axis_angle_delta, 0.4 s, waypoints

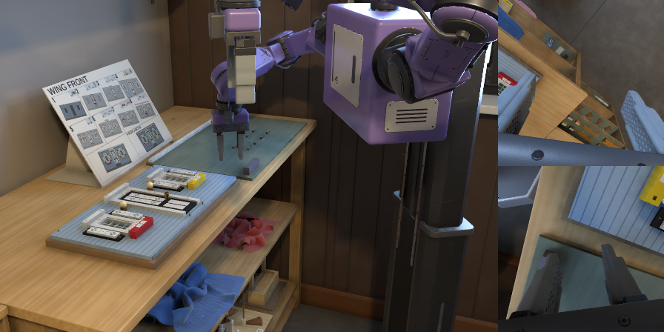R 358 -245 77, 0 0 -100, 100 3 0, 44. L 401 300 395, 0 0 -100, 0 100 0, 94. Base. Camera 513 1139 600, -14 -92 -37, -99 15 -1

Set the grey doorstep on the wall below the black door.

right position: -4.0 -1.9 0.1; rotation: 0.01 0.01 -1.00 28.6
left position: 0.0 0.0 0.0
